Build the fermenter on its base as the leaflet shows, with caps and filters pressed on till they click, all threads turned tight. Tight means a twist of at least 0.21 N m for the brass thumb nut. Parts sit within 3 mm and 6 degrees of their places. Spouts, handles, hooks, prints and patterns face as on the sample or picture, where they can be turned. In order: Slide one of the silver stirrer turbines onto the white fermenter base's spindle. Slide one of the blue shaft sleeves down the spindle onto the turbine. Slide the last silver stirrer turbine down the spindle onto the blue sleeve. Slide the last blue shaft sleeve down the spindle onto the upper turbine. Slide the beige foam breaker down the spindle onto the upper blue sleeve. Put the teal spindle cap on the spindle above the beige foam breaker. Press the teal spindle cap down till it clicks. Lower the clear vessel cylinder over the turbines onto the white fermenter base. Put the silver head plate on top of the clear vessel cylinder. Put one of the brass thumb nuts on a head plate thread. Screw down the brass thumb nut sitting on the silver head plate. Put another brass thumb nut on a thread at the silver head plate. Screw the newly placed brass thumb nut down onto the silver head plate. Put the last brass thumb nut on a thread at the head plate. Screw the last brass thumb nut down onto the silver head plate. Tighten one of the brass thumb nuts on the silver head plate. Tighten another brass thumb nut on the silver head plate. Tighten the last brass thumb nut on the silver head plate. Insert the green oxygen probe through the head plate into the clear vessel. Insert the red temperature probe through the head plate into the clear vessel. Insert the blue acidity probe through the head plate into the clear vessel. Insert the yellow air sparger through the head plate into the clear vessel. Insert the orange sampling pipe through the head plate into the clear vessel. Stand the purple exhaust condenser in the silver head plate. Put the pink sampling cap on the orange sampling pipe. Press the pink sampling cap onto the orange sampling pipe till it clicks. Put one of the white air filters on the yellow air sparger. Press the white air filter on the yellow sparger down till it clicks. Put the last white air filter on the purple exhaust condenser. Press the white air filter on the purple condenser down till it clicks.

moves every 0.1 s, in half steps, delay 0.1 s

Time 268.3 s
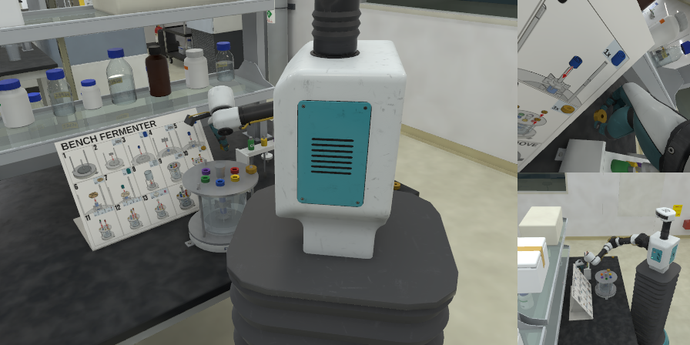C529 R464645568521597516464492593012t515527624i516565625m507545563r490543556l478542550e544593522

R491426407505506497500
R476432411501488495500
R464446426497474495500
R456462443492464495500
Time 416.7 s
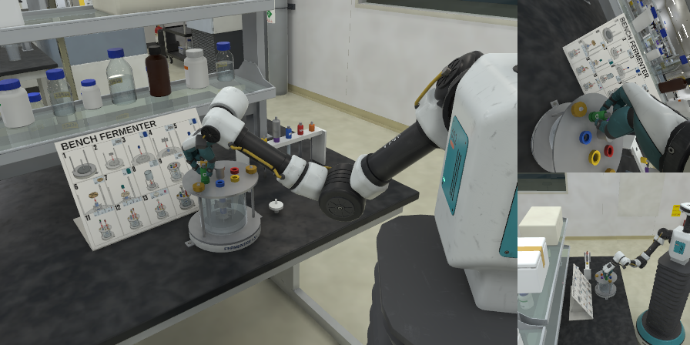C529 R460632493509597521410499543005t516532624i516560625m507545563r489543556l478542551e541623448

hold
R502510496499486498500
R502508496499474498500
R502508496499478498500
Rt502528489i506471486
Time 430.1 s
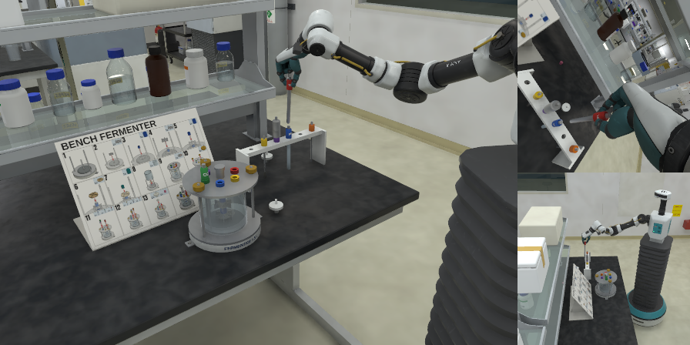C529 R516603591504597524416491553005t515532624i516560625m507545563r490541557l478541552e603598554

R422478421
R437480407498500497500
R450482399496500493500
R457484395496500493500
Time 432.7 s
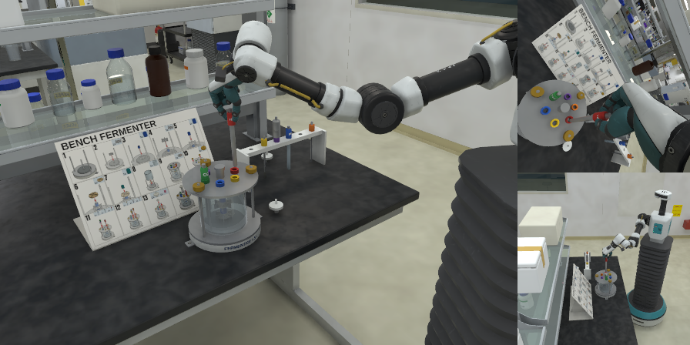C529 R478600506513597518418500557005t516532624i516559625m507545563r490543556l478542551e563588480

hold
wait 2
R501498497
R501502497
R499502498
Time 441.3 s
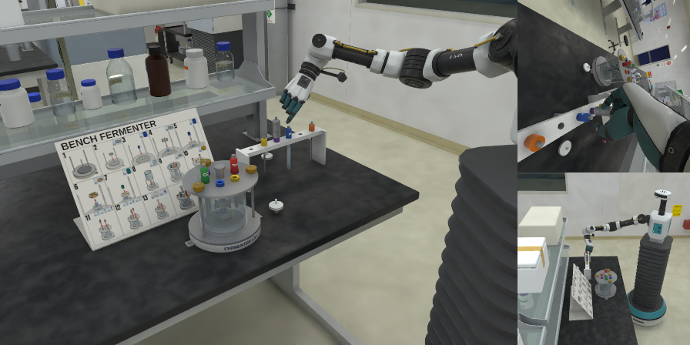C529 R519633585457589511474499403018t515524624i516570626m506543574r490540566l478539560e611589563

hold
R502496496
hold
hold
R503512498
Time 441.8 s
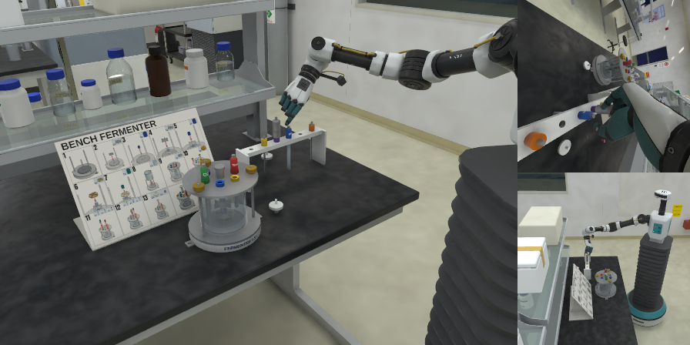C529 R518633585456589511474500403018t515524624i516570626m506543574r490540566l478539560e611589563

R503528498
R504538495
R502538496
R502532496
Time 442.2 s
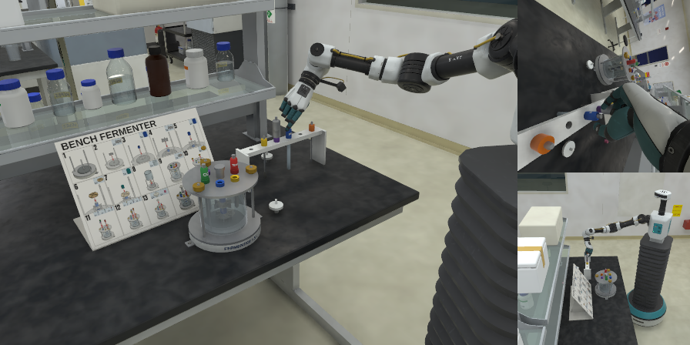C529 R519639585456589511474499403018t515524624i516570626m506543574r490540566l478539560e610591561

R502524496
hold
hold
R503496498
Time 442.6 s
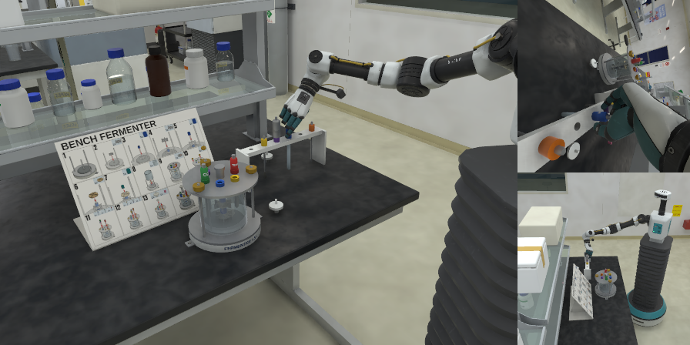C529 R519644585456589511474500403018t515524624i516570626m506543574r490540566l478539560e609594560

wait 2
Rt500504500i500495500
hold
Rt500504500i500495500
Rt500504500i500495500
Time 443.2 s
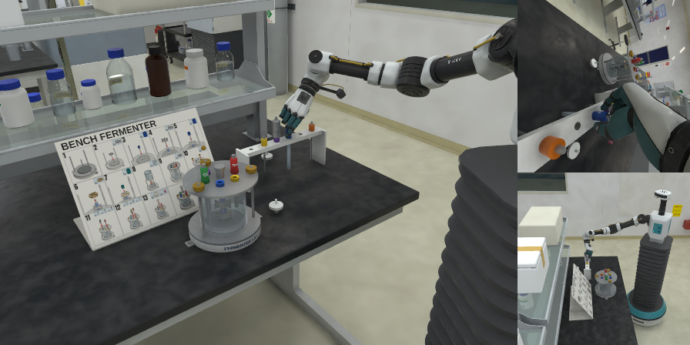C529 R519644585456589511474500403012t515527624i516566626m506543574r490540566l478539560e609594560

Ri500495500
Rt500504500i500494500
Rt500501500i500499499
Rt501510497i502489496m500500499r500500499l501500499
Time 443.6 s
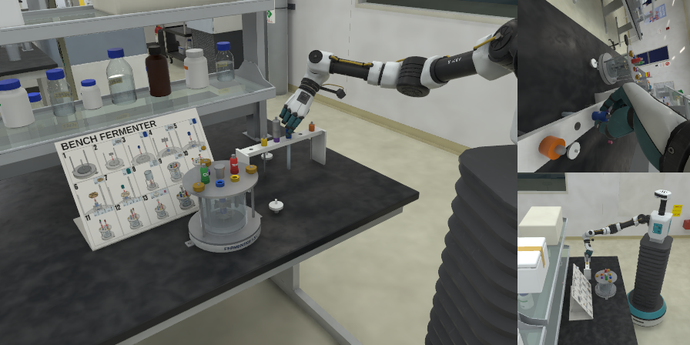C529 R519644585456589511474500403008t515529624i516562626m506543574r490540566l478539560e609594560

Rt502522492i504478491m500500497r500500497l501500497
Rt503530487i505471486
R502484496t503529488m500500497r500500497l501500497
R502464496i504471486m500500497r500500497l501500498
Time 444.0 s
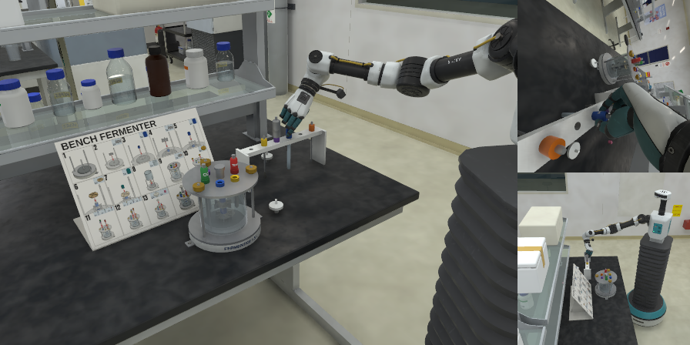C529 R519644585456589511474499403005t515532624i517560625m506543571r490540563l479539557e609593560

R503440498m500500497l500500498
R504420495m500500497r500500497l500500498
R504408495
R502404496m500500497r500501497l500501498
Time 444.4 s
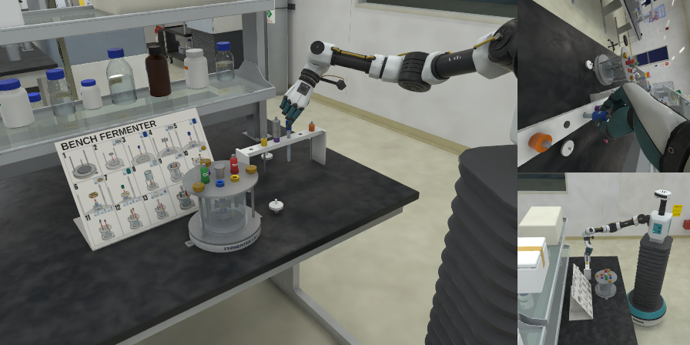C529 R519634585456589511474500403005t515532624i516560625m506544568r490540561l479539555e611590562

R502402496
R502404496t505528488i505472487m500500497r500501498l500501498
R497412476499498494500
R487430440496494486500
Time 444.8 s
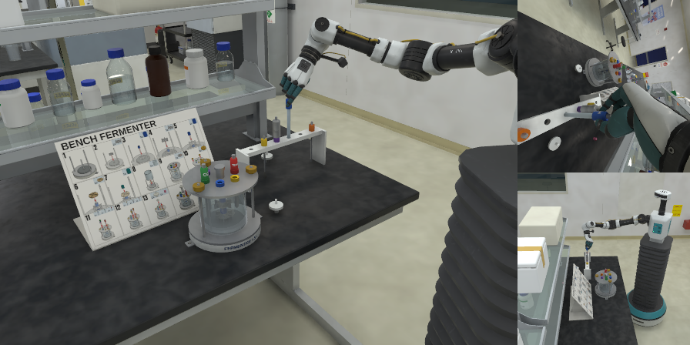C529 R519614585456589512474500403005t515532624i516560625m506544565r490541558l478541552e611582565

R469450411498494485500m500501499r499501499l500501499
R449464400
R436474403503498501500
R428476405504500507500m500501499r500502499
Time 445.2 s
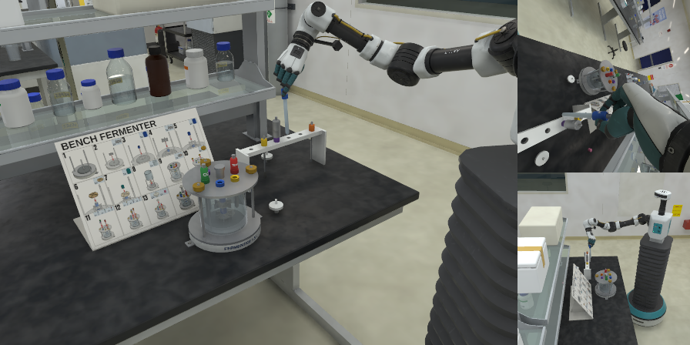C529 R511605568463592509477500403005t515532624i516560625m507545563r490541557l478542551e598587556

R428474408505502511500
R432470408504504514500
R438466406505502511500
R442462402503502510500
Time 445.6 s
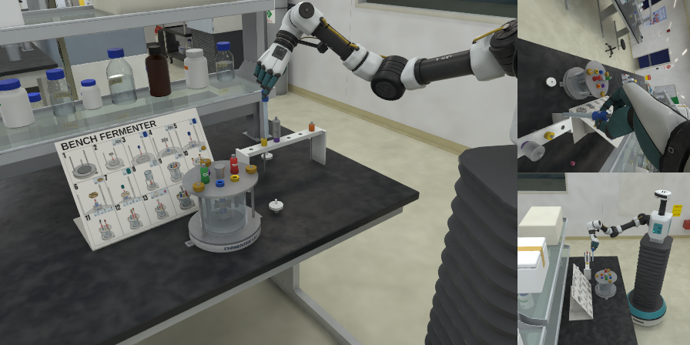C529 R497600551457589512476502403006t515532624i516560625m507545562r490543556l478542551e585592543

R448460398504502507500
R454460397508502505500
R459460394508500502500
R462460392507500500500
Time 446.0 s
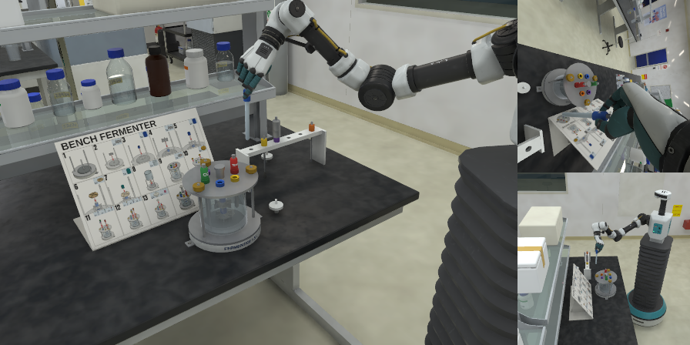C529 R486593531453587516475504403006t516532624i516560625m507545562r490543556l478542551e572592526

R466466390506502499500
R466474390503502498500
R466490387500500496500
R468510393495500496500
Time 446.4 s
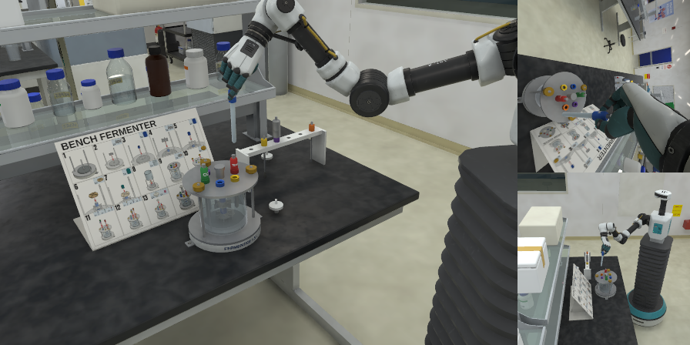C529 R478587509455587519474508404006t516532624i516560625m507545562r490543556l478542551e564587506

R472530407492500498500
R478544425491500501500
R487548447491500501500
R493542465493500500500
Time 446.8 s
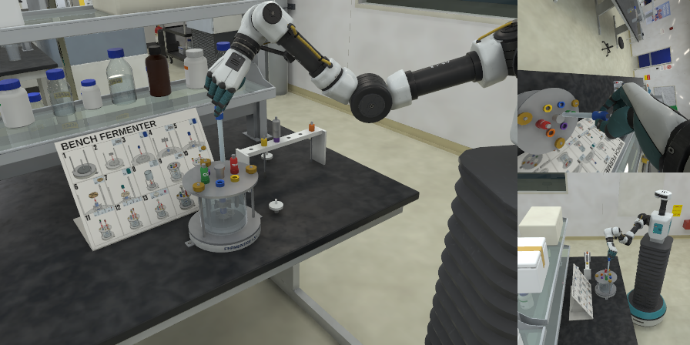C529 R472594492456589515474503403006t516532624i516560625m507545562r490543556l478542551e563590496

R496528479496500500500
R500512488
hold
hold
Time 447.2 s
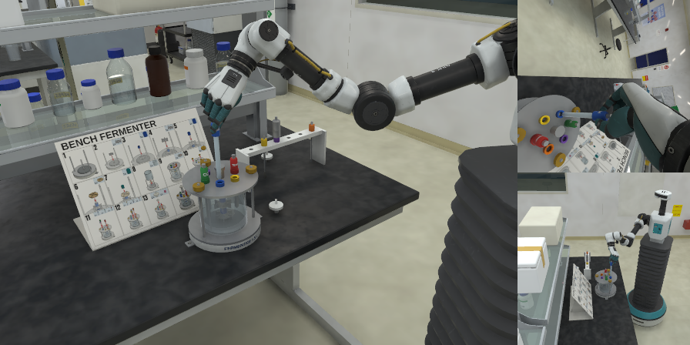C529 R471600488456589512474500403006t516532624i516560625m507545562r490543556l478542551e564592495

hold
R502498499
R499500498
R499502498
R501502497
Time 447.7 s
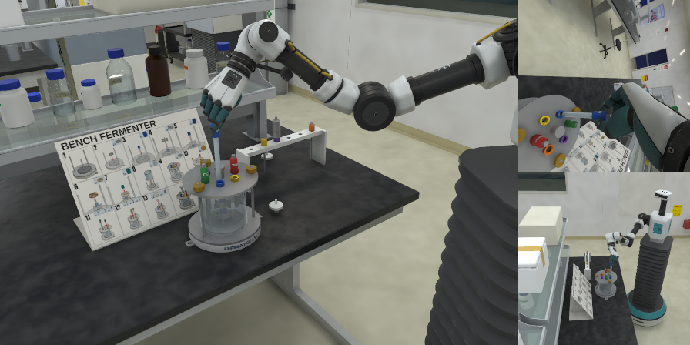C529 R470600488456589512474500403006t516532624i516560625m507545562r490543556l478542551e564592495

R502504496
R503506498
R503506498
R503506498
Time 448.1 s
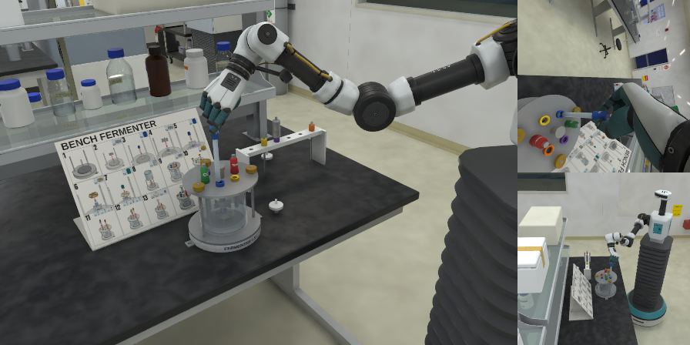C529 R470602488456589512474500403006t516532624i516560625m507545562r490543556l478542551e564592495

R503506498
R503506498
R503506498
R502508499
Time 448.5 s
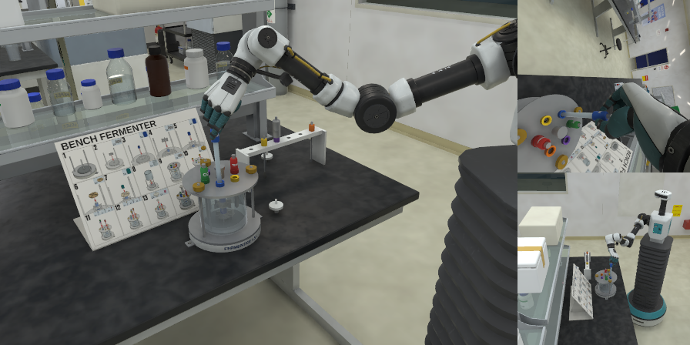C529 R470604488456589512474500403005t515532624i516560625m507545562r490543556l478542551e565593495

R502508499
R502508499
hold
hold
R502524499
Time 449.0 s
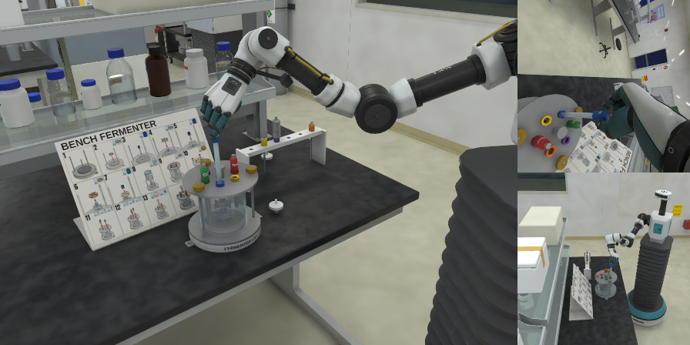C529 R470604488456589512474500403005t515532624i516560625m507545562r490543556l478542551e565593495

R504542500
R504564500
R505572501
R505578501
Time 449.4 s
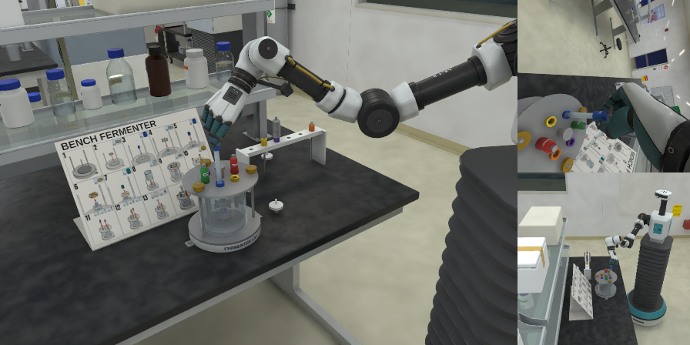C529 R470612488455589512474500403005t514532623i516560625m507545562r490543556l478542551e567598495

R504576502
R504568502
R504556500
R504538500
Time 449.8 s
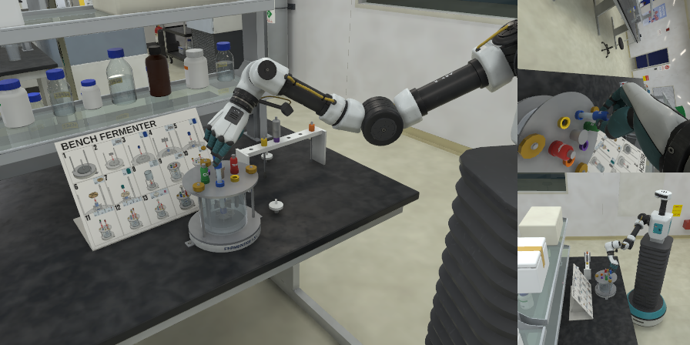C529 R471624488456589512474500403005t514532623i516560625m507545562r490543556l478542551e570603496

hold
hold
hold
R504518500
R504526500
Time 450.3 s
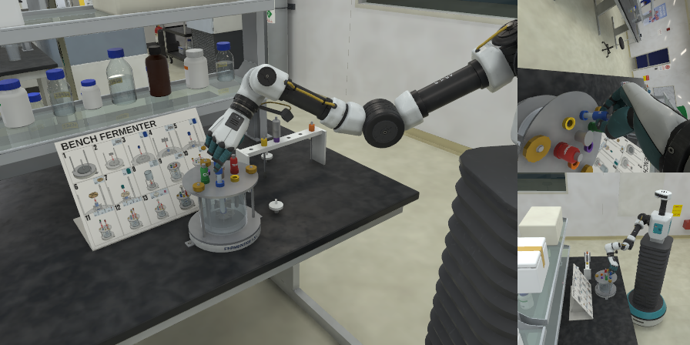C529 R471625488456589512474500403005t514532623i516560625m507545562r490543556l478542551e570603496

R504534500
R503534498
R503532498
R502528499
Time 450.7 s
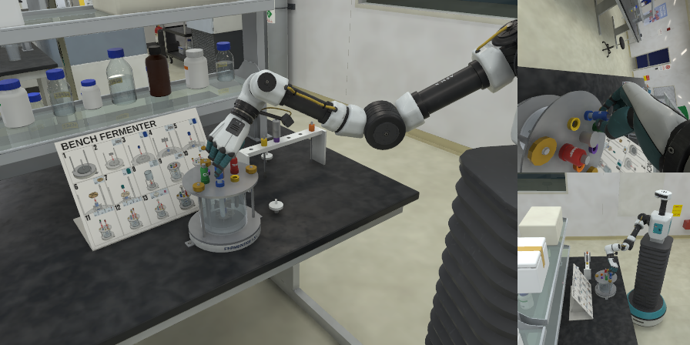C529 R471630488456589512474500403005t514532623i516560625m507545562r490543556l478542551e571605496

hold
R503514498
hold
hold
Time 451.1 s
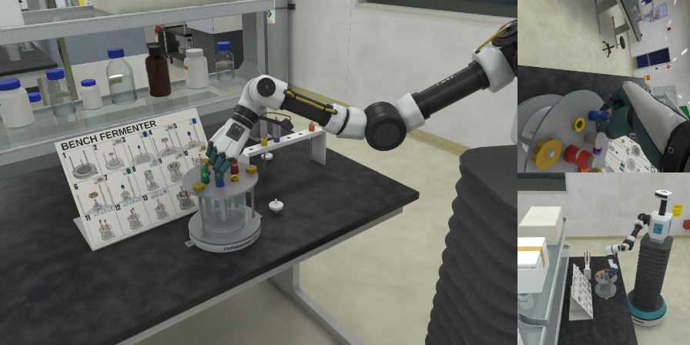C529 R471632488456589512474500403005t514532623i516560625m507545562r490543556l478542551e571605496

R503502498t503515496i503485495
R503494498t500501500i500499500
Rt500498500i500502500
R503494498t500496500i499504500
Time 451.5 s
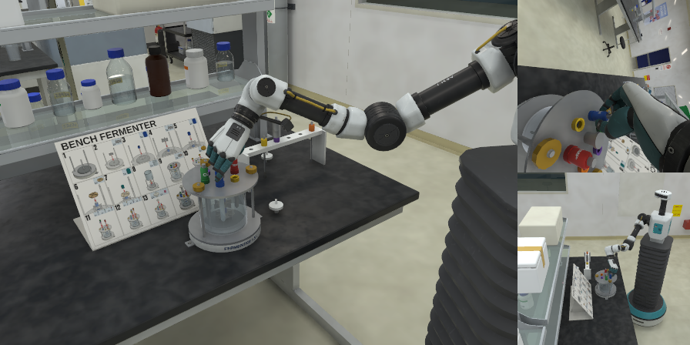C529 R471632488456589512474500403008t515531624i516561626m507545562r490543556l478542551e571605496

Rt500493500i499508500m500500502r500499502l500499501
R503492498t500493500i499508500m500497504r500497503l500499503
R503476498t501496500i500505500m500498508r500499505
R503456501i500501500m500500506r500499503l501499505
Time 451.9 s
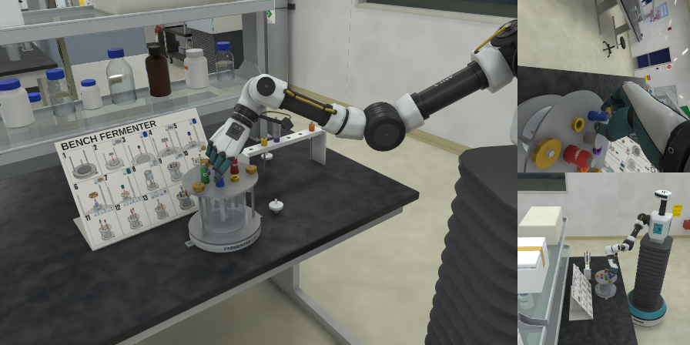C529 R471631488456589512474500403018t514524624i515569625m507544565r490541558l478541553e571605496

R504436507498504501500m500500506r500500502
R506430517499508498500m500500504r500499505l500500503
R514444546499520498500l500500502
R521466574500530496500m500500502r500500504l500500502
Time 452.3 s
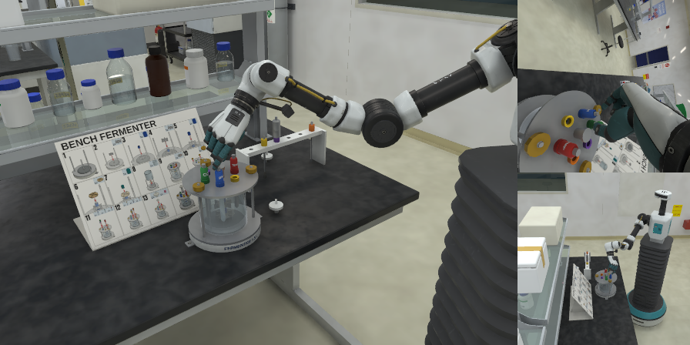C529 R471620491457589513471500404018t515523624i515570626m507543573r490540563l478540557e570602498

R529488590500536496500r500500502
R528498593500538496500
R529508590499540498500l501499501
R528510588499540498500
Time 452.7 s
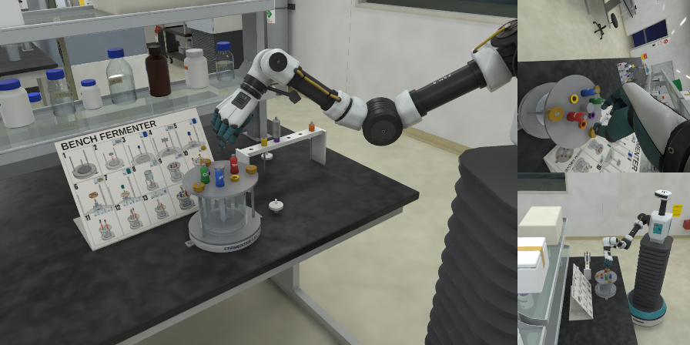C529 R477618509464591522448500415018t515523624i515570626m507543574r490540566l478540559e575607508

R527512587501538497500
R526512585501538497500
R528514584502538499500
R529512583500538500500
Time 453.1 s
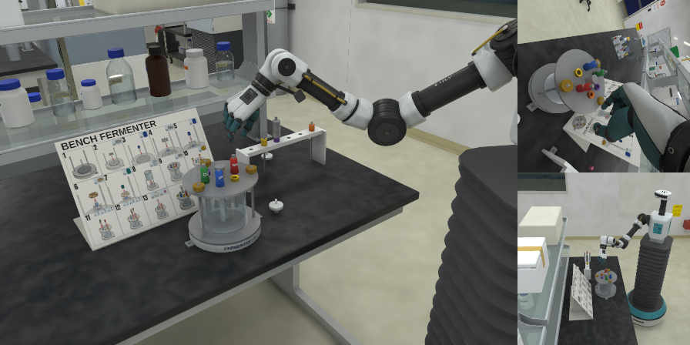C529 R482621527473591531427501432018t515523624i515570626m507543574r490540566l479539560e581611517

R529512583503538501500
R530514585503540501500
R529514583503540501500
R532514584503538501500
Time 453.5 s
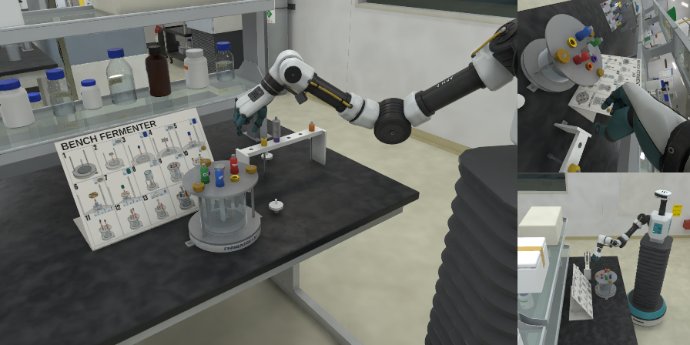C529 R487624543480591537413501450018t515523624i515570626m507543574r490540566l479539560e586613524

R531516582504538502500
R532520579504536502500
R528524569504532502500
R525524560504528502500
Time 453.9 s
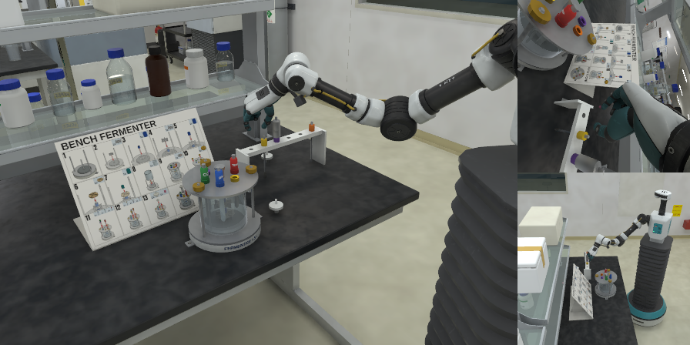C529 R493628560490590542403501475018t515523624i515570626m507543574r490540566l479539560e592614531

R519526542504520502500
R514526527503514501500
R507516512
R504504502
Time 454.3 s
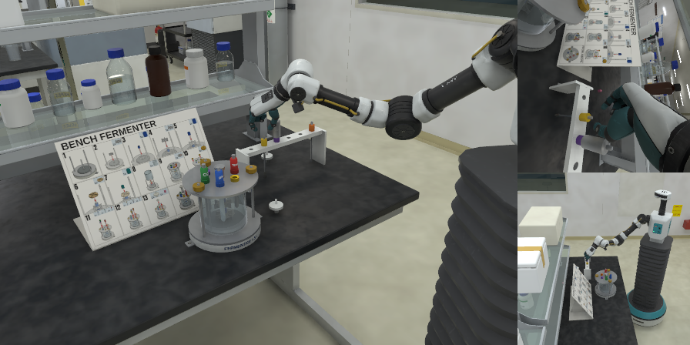C529 R497635570496589545400500491018t515523624i515570626m507543574r490540566l479539560e596615534

hold
hold
R503510498
R503524498
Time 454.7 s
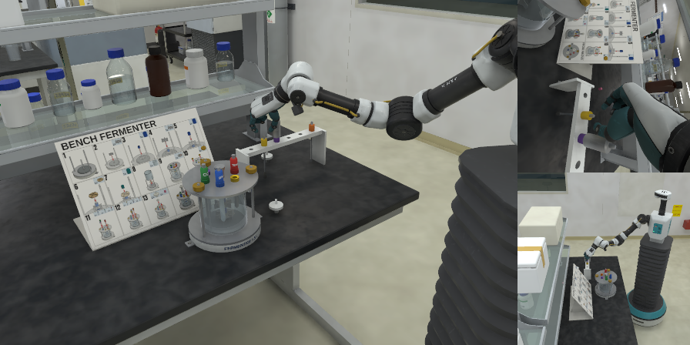C529 R497636570496589545400500491018t515523624i515570626m507543574r490540566l479539560e596615534

R503534498
R502532496
R502528496
R502522496
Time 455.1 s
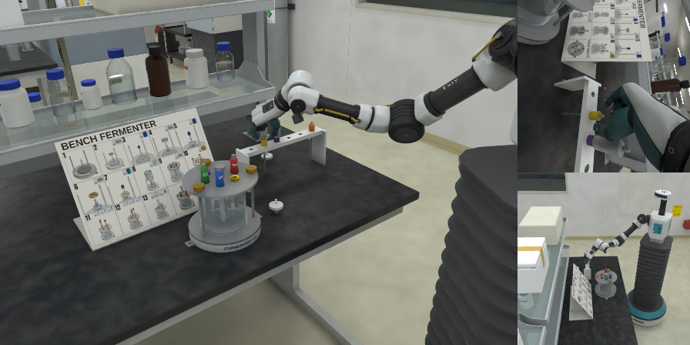C529 R497642570496589545400500491018t515523624i515570626m507543574r490540566l479539560e597617533

R503512498
hold
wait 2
Rt500504501i500494500
hold
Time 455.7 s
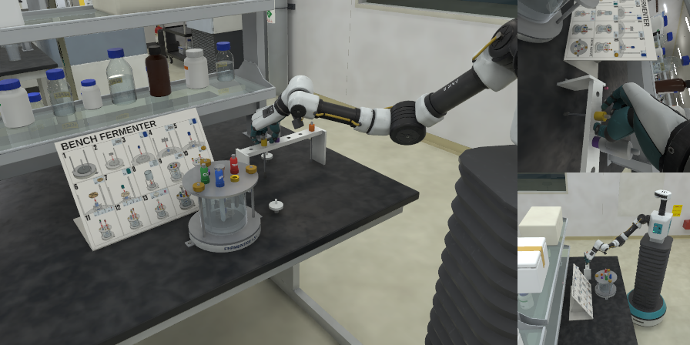C529 R497645570496589545400500491018t515523624i515570626m507543574r490540566l479539560e598618532

Rt499504500i500494500
Rt500506500i501494500
Rt500506500i501494500
Ri501494500
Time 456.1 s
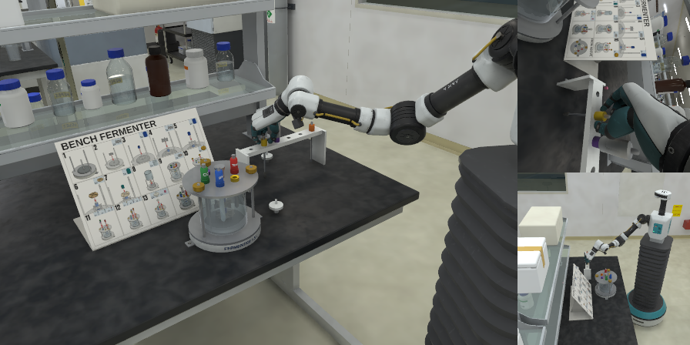C529 R497645570496589545400500491008t515529625i515562626m507543574r490540566l479539560e598618532

Rt500505498i501493498
Rt502517494i503482493m500500498r500500497l500500498
Rt503528489i505473487m500500497
Rt503531487i505471486m500500497r500500497l501500497
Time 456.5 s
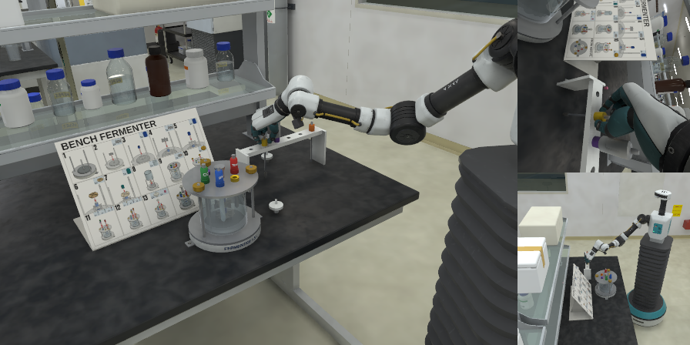C529 R497645570496589545400500491006t515530624i516559626m507543573r490540565l479539559e598618532

R503484498t503531487i505471486m500500497r500500497l501501497
R502466499m500500497r500500497
R502442499m500500497r500500497l500500498
R503422498i505470485m500500497r500500497l500500498
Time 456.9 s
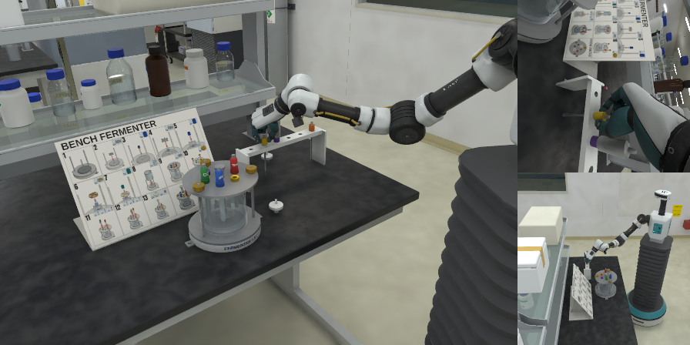C529 R497642570496589545400500491005t515531624i517559626m507543569r490540561l479540555e597617533

R502410496
R502406496t505530487m500500497r500501497l500501498
R501404497
R502404499m500500497l500501498
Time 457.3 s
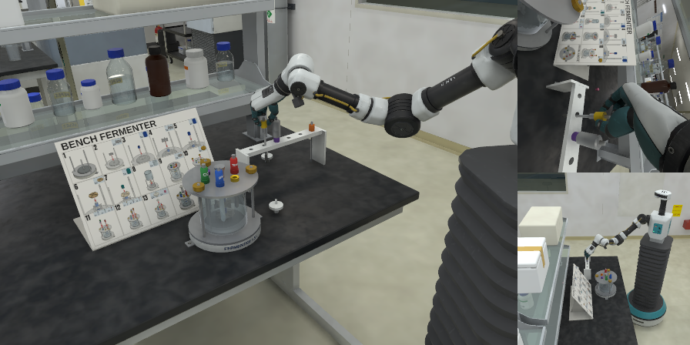C529 R497627570496589545400500491005t514531624i516559625m507543567r490540559l479540553e595613535

R499410482500494500500
R495420454500484500500m500501498r499501499l500501499
R491434424499472498500
R488448404499464498500
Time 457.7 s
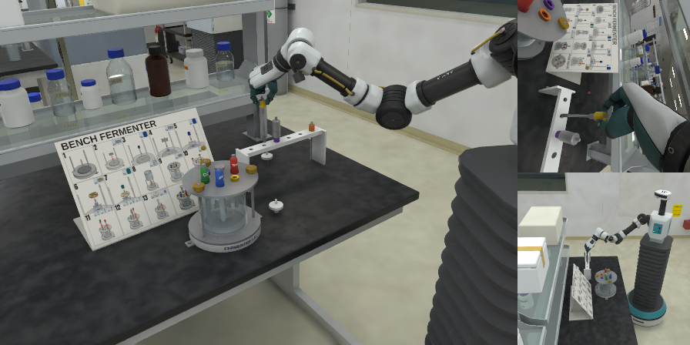C529 R496609565493589545401500484005t515531624i516559625m507544563r490541557l478541551e587607534

R487458398499460498500r500502499
R488466395499460498500
R489470397498460497500
R488472400496460498500
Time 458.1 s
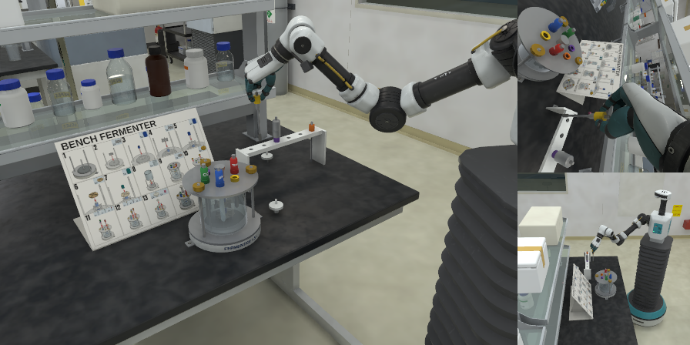C529 R493601545482590541409501458005t515531624i516559625m507544563r490543556l478542551e581606525

R488476400496460498500
R488476400496460498500
R488478400496460498500
R488480400496460498500
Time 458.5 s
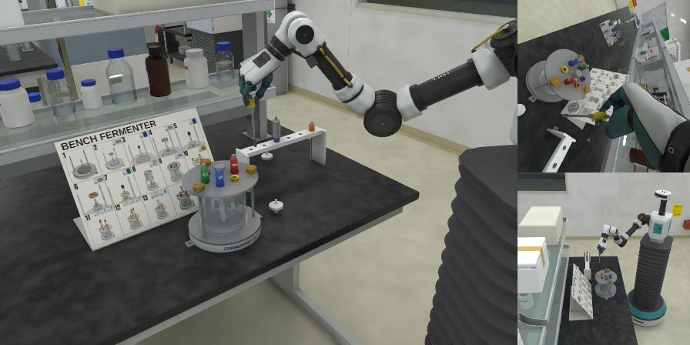C529 R490597525474591533424502435005t515531624i516559625m507544563r490543556l478542551e575604515

R486486401496462498500
R481492404496462498500
R478502413498464501500
R476512426501468506500
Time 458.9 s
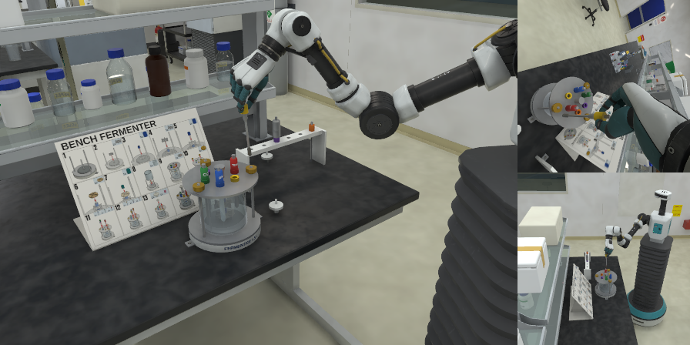C529 R486595505468592523445501417005t515531624i516559625m507544563r490543556l478542551e570601504

R476520445503478510500
R480524463503484510500
R489520478501492506500
R497510490500496504500t506530487i506471486m500501500
